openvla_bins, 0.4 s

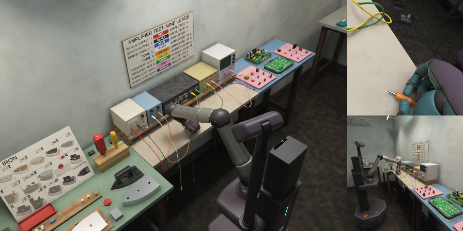R 113 89 1904, 3 57 82, 98 15 -14, 0, tips 18 35 106, 19 55 108, 7 44 65, -10 41 58, -21 40 53. Base. Camera 2113, -6 -76 -65

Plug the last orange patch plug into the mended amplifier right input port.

127 102 115 131 115 116 0 128 128 128 128 128 128 128 129 128 127 129 127 128 128 128 128 128 128
